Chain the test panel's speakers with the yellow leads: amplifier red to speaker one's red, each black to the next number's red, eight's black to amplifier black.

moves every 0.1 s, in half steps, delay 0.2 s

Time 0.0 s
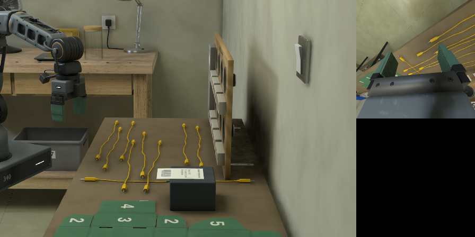C514 R422600671499600500543500590094e357536723

hold
R500496500
R500488500e500488500
R500476500e500474500
R500464500e500464500
R500456500e500460500
R500450500e500458500
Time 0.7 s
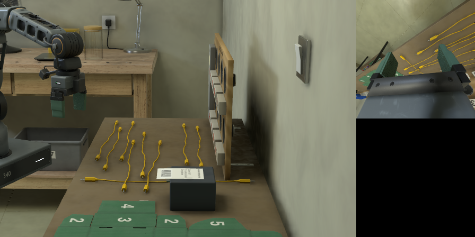C514 R422594671499600500543500590094e357531723

R500452500e500458500
R500458500e500458500
R500460500e500458500
R500460500e500460500
R500458500e500460500
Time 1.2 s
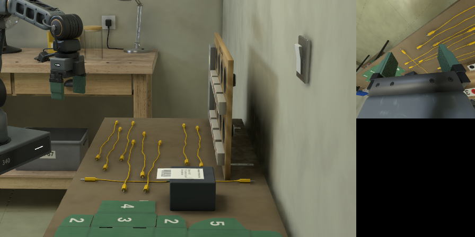C514 R422582671499600500543500590094e357520723

R500458500e500460500
R500462500e500460500
R500464500e500460500
R500462500e500460500
R500460500e500460500
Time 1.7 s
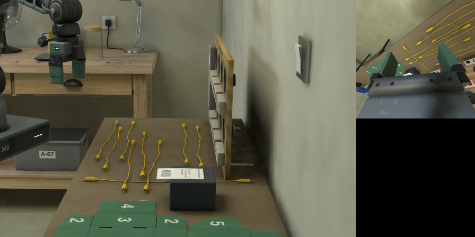C514 R422571671499600500543500590094e357509723

R500460500e500460500
R500460500e500460500
R500462500e500460500
R500470500e502460500
R500482500e502470498
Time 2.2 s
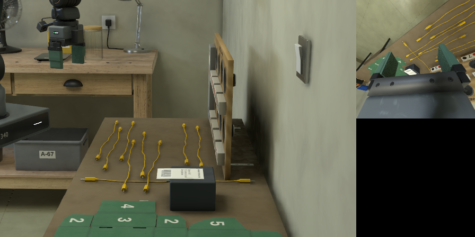C514 R422559671499600500543500590094e357497723

hold
hold
hold
hold
hold
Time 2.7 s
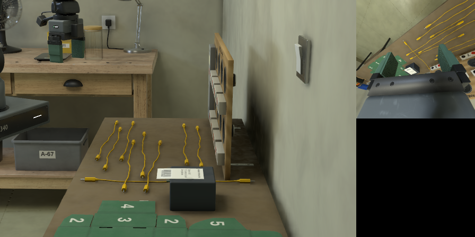C514 R422557671499600500543500590094e357494723

B501500500
B509500500
B523500500
B537500500
B548500500
B555500500
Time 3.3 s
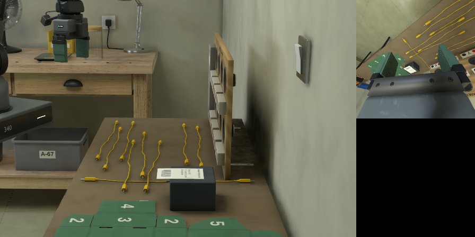C514 R432557666499600500543500590094e365494719

B558500500
B556500500
B550500500
R498498500 B541500500
B528500500
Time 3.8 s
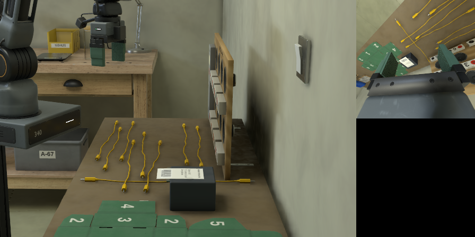C514 R457557654499600500543500590094e392494706

B513500500
hold
hold
hold
hold
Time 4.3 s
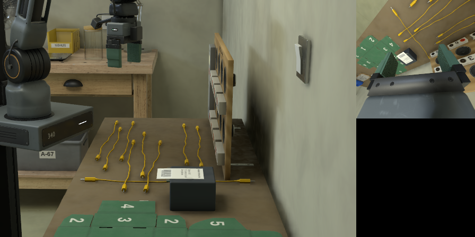C514 R464557651499600500543500590094e399494703

R507510505497492505460
R516522510492480511460
R527538516485464519460
R536552521480452526500
R545562525474444530500
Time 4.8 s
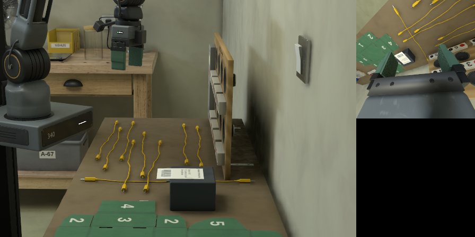C514 R467562653492599493529509595094e403495702

R549566529473438533460
R551566530473434533460
R553566530474432530462
R554566532474432530500
R554566534474434530500
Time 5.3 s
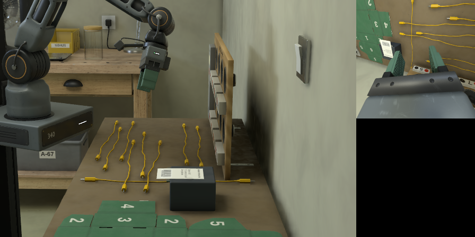C514 R481580660477588459465532588049e419501705

R554566534474434530500
R556566532474432530500
R556564534474432530500
R556564536474432530500
R556564536474432530500
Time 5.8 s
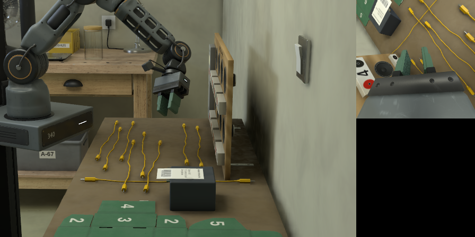C514 R496598669490568427412529539029e435512712

R556564534474432530500
R553562528478438528500
R546558519481448523500
R531546505488466514500
R517532491495484507500
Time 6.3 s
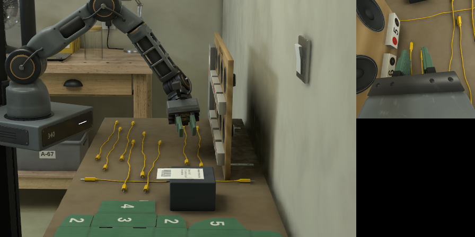C514 R511615678521552417403504477029e446525718

R508514489498494502500
hold
hold
hold
hold
hold
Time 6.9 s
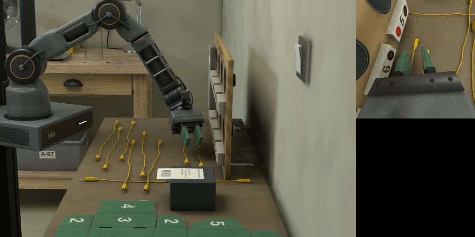C514 R514620677526550418405500470029e448528718

R498500500500500500517
hold
hold
hold
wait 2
R505500495
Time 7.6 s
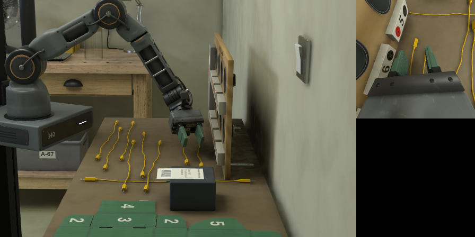C514 R514620677526550418405500470046e448528718

R510502486500496500500
R512508476500494500500
R513512470500492498500
R512518462500494498500
R508522450500496500500
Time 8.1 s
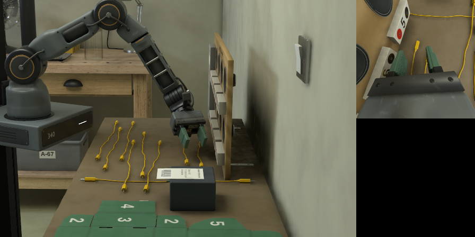C514 R516621672530550418406500466046e449530715

R504526447
R500532460
R500526476
R498512490
hold
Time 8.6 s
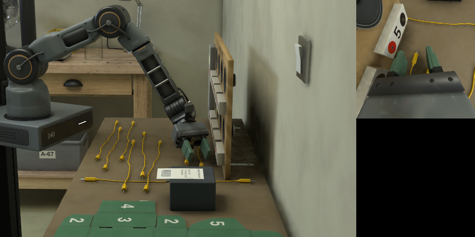C514 R517628661531550419407500464046e452536708

hold
hold
R500502500
R500506500
R502510500
R502510502
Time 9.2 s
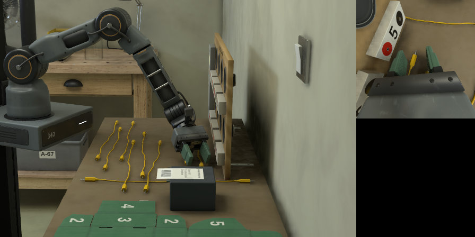C514 R517629660531550419407500464046e452536708

R500510502
R500510500
R500500500
hold
hold
